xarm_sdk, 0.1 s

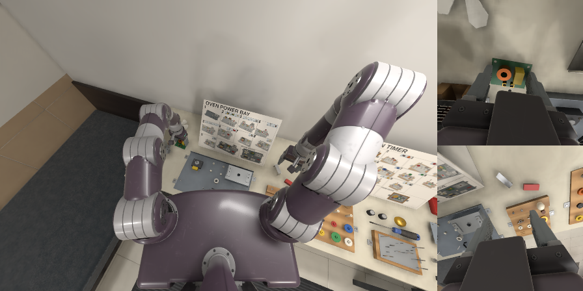R 313 -327 208, 0 0 -100, -47 -88 0, 72. L 554 231 20, 0 0 -100, -42 -91 0, 65. Base. Camera 33 -1 907, 48 0 -88, -1 -100 0
right.set_servo_cartesian([313.5, -326.8, 207.7, -179.9, -0.1, -27.9])
right.set_gripper_position(648)
left.set_servo_cartesian([554.5, 231.4, 20.2, -179.9, 0.2, -24.7])
left.set_gripper_position(588)
base.move(0.0, 0.0, 0.0)

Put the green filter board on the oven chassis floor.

right.set_servo_cartesian([313.6, -327.1, 207.5, -179.9, -0.1, -27.9])
left.set_servo_cartesian([555.1, 231.4, 20.2, -179.7, -0.1, -24.7])
base.move(-0.1, 0.0, 0.0)
